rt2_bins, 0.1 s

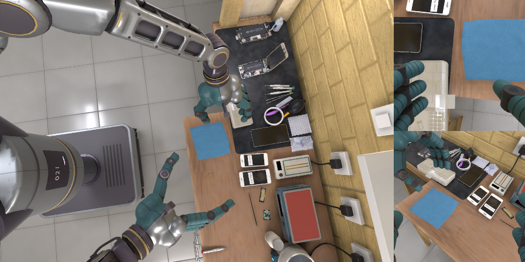R 714 -127 236, 69 42 -59, 60 -79 13, 202, tips 0 -119 232, 37 116 235, 0 116 235, -37 116 235. L 865 120 81, 15 -37 -92, -99 -8 -13, 122, tips 0 76 232, 37 -74 235, 0 -73 235, -37 -73 235. Camera 721 -50 1007, 2 13 -99, 99 -15 0

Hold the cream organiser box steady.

0 139 142 123 123 133 125 0 128 128 128 128 128 128 128 128 128 128 128 128 126 128 125 127 130 130 101 128 128 128 128 128 128 128 128 128 128 128 128
